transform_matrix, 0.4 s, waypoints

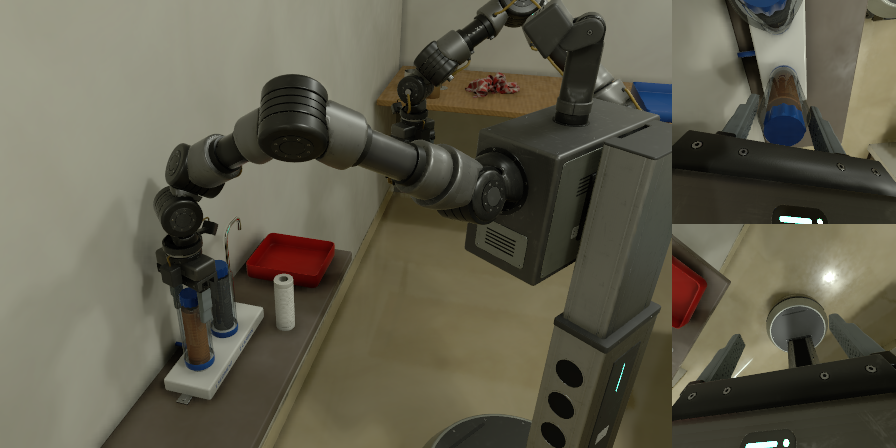R 457 15 234, 0 0 -100, 0 -100 0, 110. L 339 699 169, -1 0 -100, -96 -27 1, 63. Base. Camera -529 1039 854, 68 -54 -49, -62 -79 0
right matrix: 1.000 0.000 -0.001 0.457 0.000 -1.000 -0.001 0.015 -0.001 0.001 -1.000 0.234; gripper: 0.110
left matrix: 0.267 -0.964 -0.007 0.339 -0.964 -0.267 0.001 0.699 -0.002 0.006 -1.000 0.169; gripper: 0.063
base: 0.000 0.000 0.000

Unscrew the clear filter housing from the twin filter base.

right matrix: 1.000 0.000 -0.001 0.457 0.000 -1.000 -0.001 0.016 -0.001 0.001 -1.000 0.233
left matrix: 0.923 -0.385 0.000 0.338 -0.385 -0.923 0.004 0.699 -0.001 -0.003 -1.000 0.168; gripper: 0.047
